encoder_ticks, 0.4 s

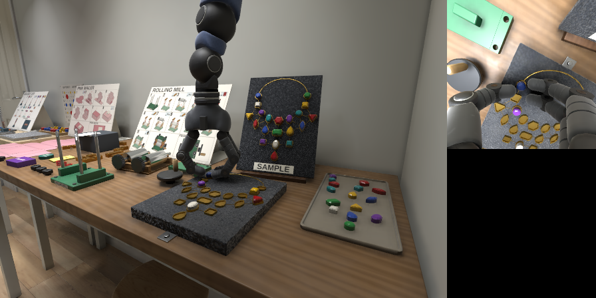R joints -5 99 -80 117 -5 -18 -137, 112 -679 30, 0 0 -100, -65 -76 0, 18, tips 0 -21 159, 15 20 160, -15 19 160. Torso joints 946. Base. Camera -388 -424 228, 84 -50 -23, -51 -86 -1
1996,3176,1133,3377,1986,1843,493,18,0,-21,159,15,20,160,-15,19,160,946,0,0,2048

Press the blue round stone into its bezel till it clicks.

1999,3187,1151,3390,1923,1800,519,18,0,-22,159,15,19,160,-15,19,159,946,0,0,2048
